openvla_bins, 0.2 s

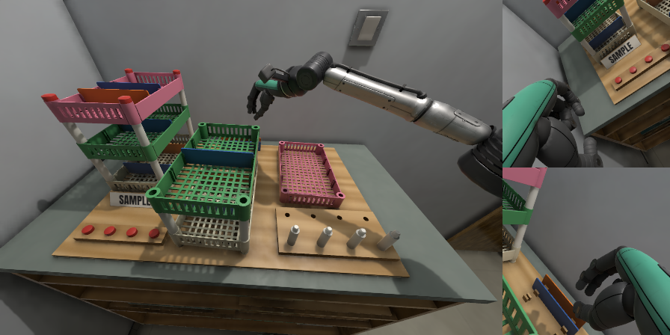R 11 -174 532, -33 56 76, -41 -81 41, 14, tips 15 32 124, 24 61 126, 6 61 125, -10 40 66, -21 39 60. L -463 114 138, -2 76 64, -5 64 -76, 19, tips 17 -23 107, 17 -71 107, 7 -44 74, -10 -40 66, -21 -39 60. Base. Camera 1295, 1 -76 -65

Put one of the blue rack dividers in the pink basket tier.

127 138 155 112 141 148 36 128 128 128 128 128 128 128 128 128 128 128 128 128 128 128 128 128 128 128 128 128 50 128 128 128 128 128 128 128 128 128 128 128 128 128 128 128 128 128 128
